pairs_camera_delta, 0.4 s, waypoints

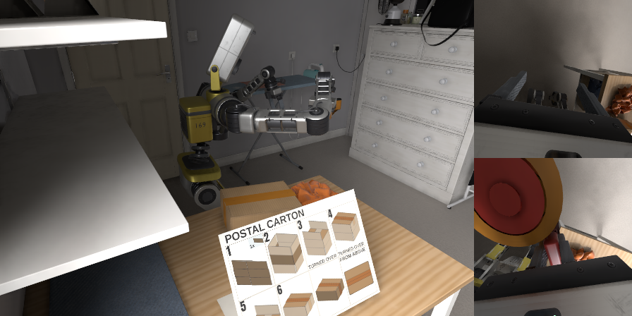R 385 -160 1394, 11 81 58, 87 20 -44, 22. L 228 -269 1691, 31 88 35, 35 24 -91, 100. Base. Camera 1495, -2 -90 -44

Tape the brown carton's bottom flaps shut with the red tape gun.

R: position x=+0 y=-1 z=-1 rotation rx=+0.1 ry=-0.1 rz=-0.1 grip=-22 | L: position x=+0 y=+0 z=-1 rotation rx=+0.0 ry=+0.0 rz=-0.1 | base forward=+0 left=+0 turn_left=-12.6
